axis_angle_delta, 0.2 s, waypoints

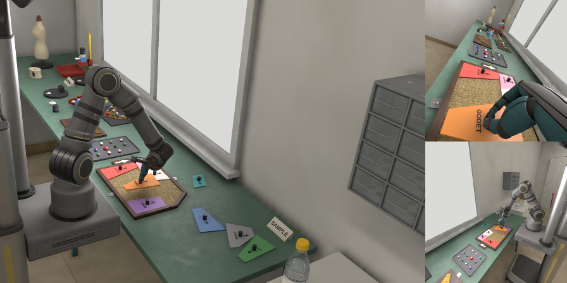R 350 126 838, -27 18 -95, 49 87 3, 3, tips 13 28 104, 13 50 105, 5 37 53. Base. Camera -314 -1219 1739, 53 73 -44, 83 -55 9

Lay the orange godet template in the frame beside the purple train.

position: 0.0 -0.3 -2.4; rotation: -0.69 -0.36 -0.63 0.1; gripper: 0.0; thumb: 0.1 1.0 -0.3; index: 0.2 -0.9 -0.4; middle: 0.0 0.0 0.0
base: 0.0 0.0 0.0
